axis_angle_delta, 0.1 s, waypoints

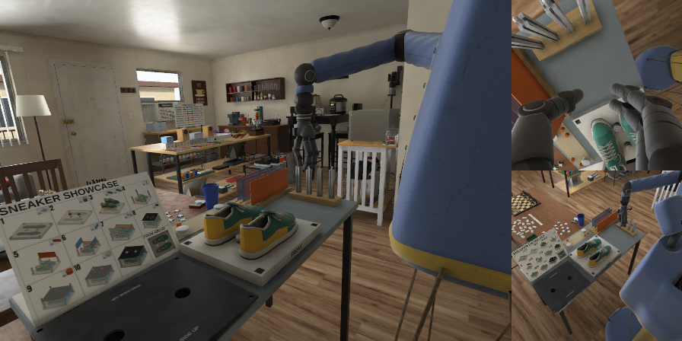R 652 -399 228, -1 1 -100, -88 47 1, 45, tips 0 -35 176, 15 33 178, -15 33 178. Base. Camera 55 610 476, 64 -74 -23, -76 -65 -4

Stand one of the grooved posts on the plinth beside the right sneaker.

position: -2.3 -9.7 0.8; rotation: -0.08 0.08 -0.99 4.5; gripper: 4.5; thumb: 0.0 0.0 0.0; index: 0.0 0.0 0.0; middle: 0.0 0.0 0.0
base: 0.0 0.0 0.0
